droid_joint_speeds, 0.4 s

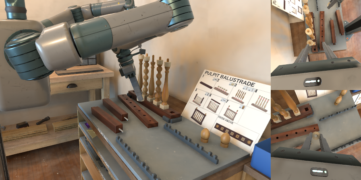R joints 110 17 -111 124 -98 83 136, 524 -71 171, 32 -19 -93, -50 -87 1, 33. L joints 115 42 -101 74 -56 90 -56, 682 266 375, 0 -35 -94, -100 -1 1, 60. Torso joints 751. Base. Camera 33 -869 497, 48 82 -30, 87 -50 3

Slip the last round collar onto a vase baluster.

[0.17, -0.19, 0.20, -0.57, 0.34, 0.11, -0.45, 0.83, 0.15, 0.34, -0.14, 0.59, -0.18, -0.26, 0.88, 0.53, 0.000, 0.000, 0.000, 0.000]
